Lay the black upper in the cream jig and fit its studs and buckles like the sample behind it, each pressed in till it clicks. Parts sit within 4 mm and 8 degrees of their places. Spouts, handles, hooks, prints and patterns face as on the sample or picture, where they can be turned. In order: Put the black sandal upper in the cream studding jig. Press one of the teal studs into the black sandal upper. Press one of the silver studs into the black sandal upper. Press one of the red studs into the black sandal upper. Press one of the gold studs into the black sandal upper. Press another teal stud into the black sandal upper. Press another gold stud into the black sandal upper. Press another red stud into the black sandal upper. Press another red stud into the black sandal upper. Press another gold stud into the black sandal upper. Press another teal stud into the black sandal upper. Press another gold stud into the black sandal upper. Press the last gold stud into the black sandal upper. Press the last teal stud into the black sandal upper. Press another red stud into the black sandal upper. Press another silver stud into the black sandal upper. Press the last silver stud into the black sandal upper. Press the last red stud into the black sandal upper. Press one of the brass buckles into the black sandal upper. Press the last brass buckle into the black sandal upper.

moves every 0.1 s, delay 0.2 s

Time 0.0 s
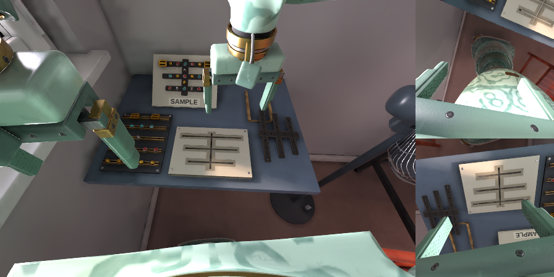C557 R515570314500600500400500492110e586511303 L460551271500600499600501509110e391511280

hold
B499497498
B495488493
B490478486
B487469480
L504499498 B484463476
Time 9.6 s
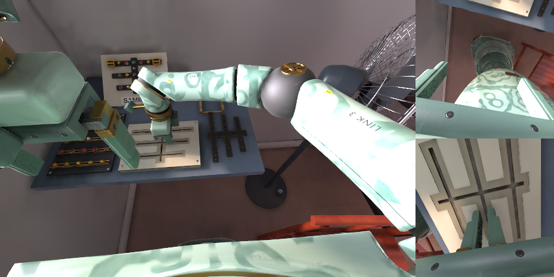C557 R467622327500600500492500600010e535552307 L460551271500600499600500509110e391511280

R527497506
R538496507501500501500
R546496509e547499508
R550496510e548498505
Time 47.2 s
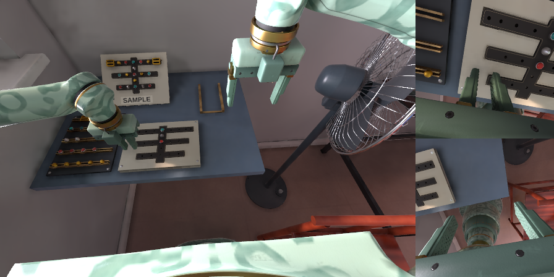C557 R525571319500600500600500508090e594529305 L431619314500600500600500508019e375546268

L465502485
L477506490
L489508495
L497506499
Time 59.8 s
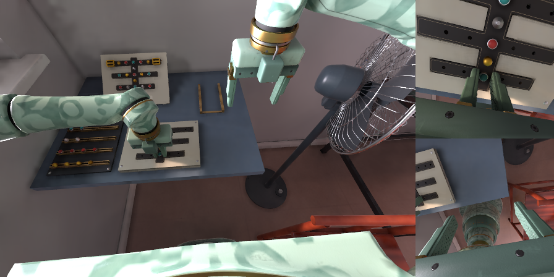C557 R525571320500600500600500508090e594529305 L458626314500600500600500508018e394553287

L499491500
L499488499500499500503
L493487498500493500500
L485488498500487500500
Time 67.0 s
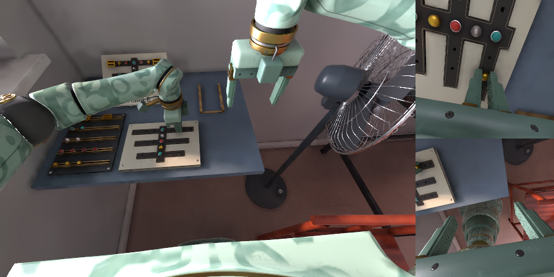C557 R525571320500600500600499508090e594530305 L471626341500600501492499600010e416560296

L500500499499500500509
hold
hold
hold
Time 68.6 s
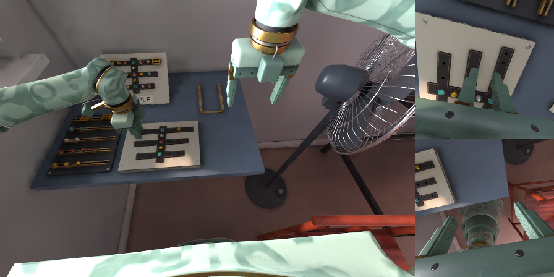C557 R525571319500600500600500508090e594529305 L434619328500600500492500600022e384554278

L453500486500500501500
L453500486
L456501486
L463502488
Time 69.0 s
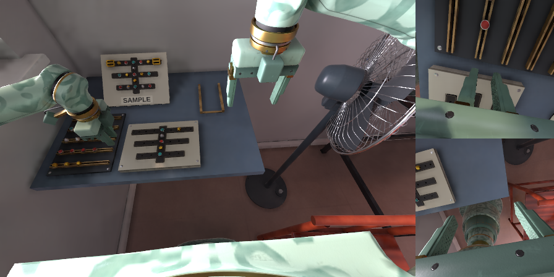C557 R525571319500600500600500508090e594529305 L414619321500600500492500600022e373551264

L476505492
L489508496
L496506499
hold
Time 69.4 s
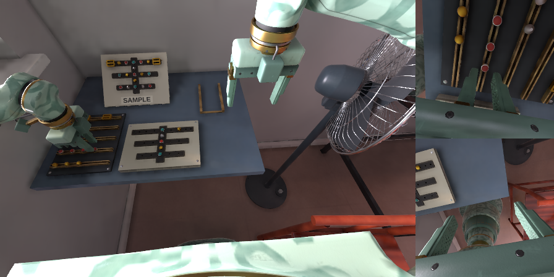C557 R525571320500600500600500508090e594529305 L403621318500600500492500600022e369549257

hold
hold
L501505499
L501511499
L501510500
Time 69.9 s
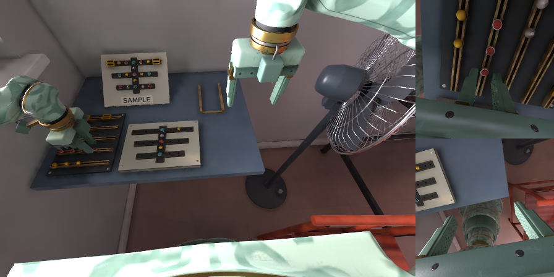C557 R525571319500600500600500508090e594529305 L402622318500600500492500600022e369550256

L500505500
L500502500
hold
hold
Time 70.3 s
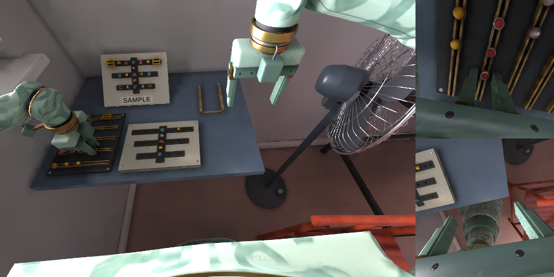C557 R525571319500600500600500508090e594529305 L402626317500600500492500600022e369552257

L500499499500500500478
hold
hold
hold
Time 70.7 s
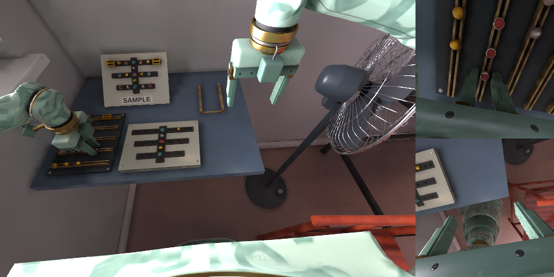C557 R525571319500600500600500508090e594529305 L402626317500600500492500600011e369552257

L500499500
L500493500
L502486500
L514482504
L527482508
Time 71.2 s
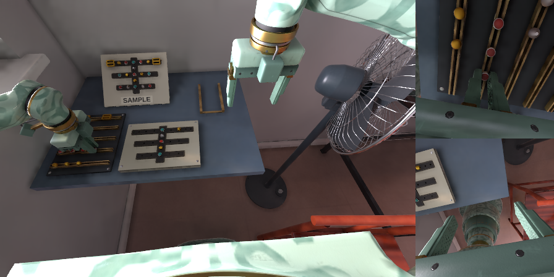C557 R525571319501600500600499508090e594529305 L403623318500600500492500600011e369550257

L539489513
L548496516
L550499517
L550499516
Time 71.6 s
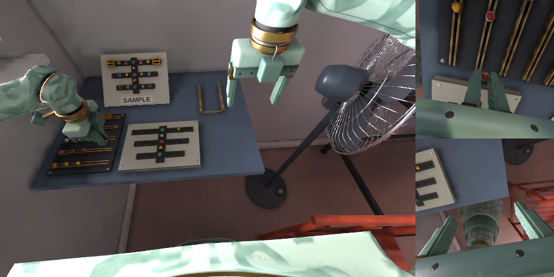C557 R525571319501600500600499508090e594529305 L418618323500600500492500600011e375551268

L551499516
L551499516
L550500516500500499500
L549500516e538508525
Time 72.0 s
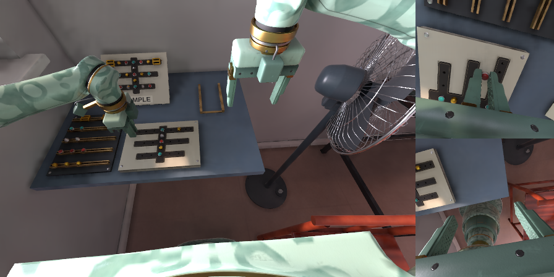C557 R525571319501600500600499508090e594529305 L441618331499600500492500600011e389554283

L547501515
L541503513
L526508508
L510511503
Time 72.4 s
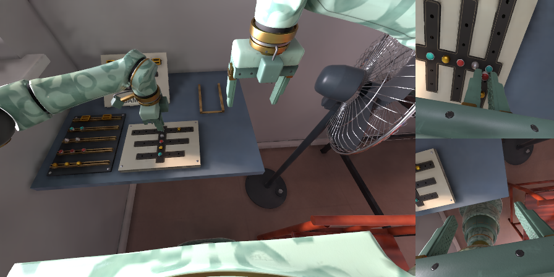C557 R525571320501600500600499508090e593530305 L461619338500600499492500600011e406556293

L502508500
L500502500
hold
hold
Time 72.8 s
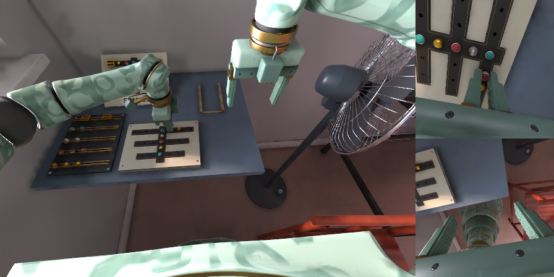C557 R525571320501600500600499508090e594530305 L464623339500600500492500600011e409558294

L500502500
L500505500
L500506499
L500507499
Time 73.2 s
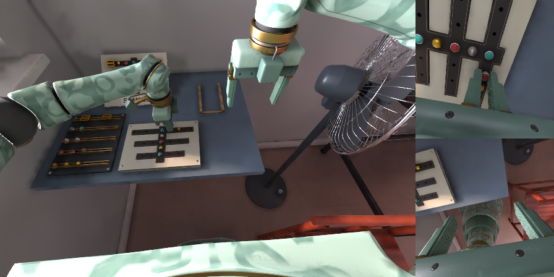C557 R525571320500600500600500508090e594530305 L464624340500600500492500600011e409559294

L500510499
L500513500
L500513500
L499512500
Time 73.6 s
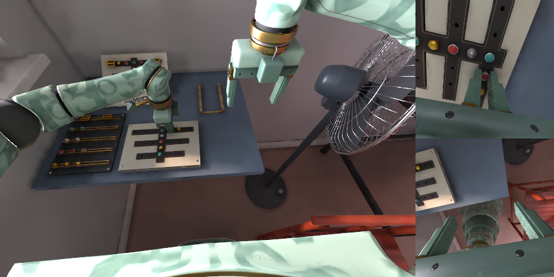C557 R525571320500600500600500508090e594530305 L464626340500600501492499600011e410560294

hold
hold
L499506500
L499502500500500500510
L500501500500500500508
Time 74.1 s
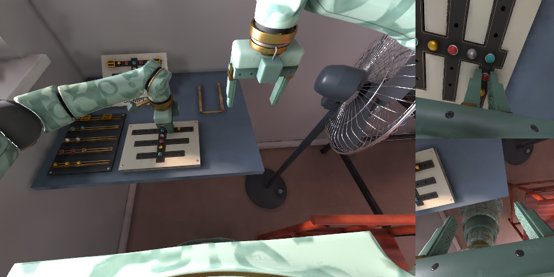C557 R525571320500600500600500508090e594530305 L463626340500600500492500600011e410560294

hold
L500500499
hold
L500494500
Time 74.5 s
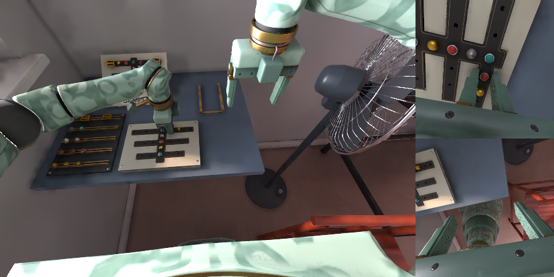C557 R525571320500600500600500508090e594530305 L463626340500600500492500600019e410560294

L498488499
L487484496
L474484491
L461489488
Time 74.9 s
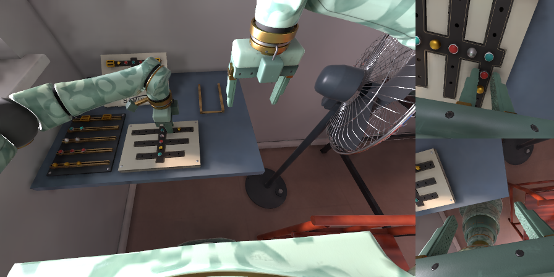C557 R525571320500600500600500508090e593529305 L462623339500600500492500600019e407557293

L454497486
L452500485e463500474
L451500485
L451500485
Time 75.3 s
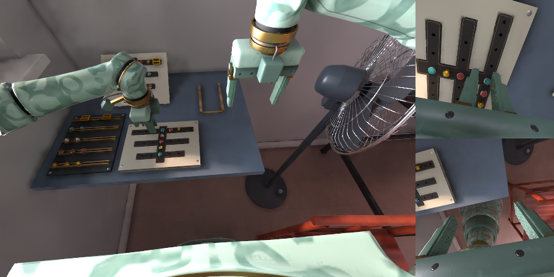C557 R525571320500600500600500508090e594530305 L445619334500600500492500600019e391555283

L451500485
L452500485500500501500
L452500485
L452500485
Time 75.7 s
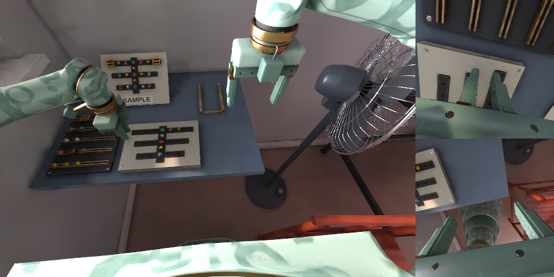C557 R525571319500600500600500508090e594529305 L424619327500600500492500600019e377552270

L452500485
L455500486
L460501488
L474505492
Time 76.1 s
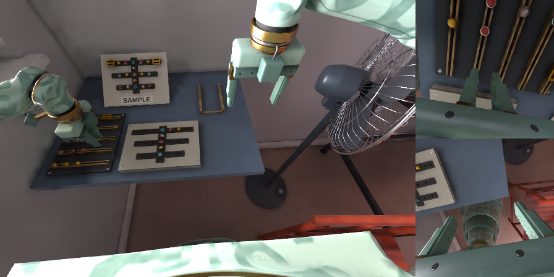C557 R525571319500600500600500508090e594529305 L403619320500600500492500600019e369549256

L488509496
hold
hold
L500500500
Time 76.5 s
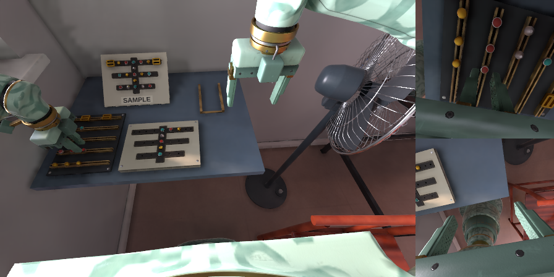C557 R525571319500600500600500508090e594529305 L393622317500600500492500600019e367549252

hold
hold
L501505499
L501511499
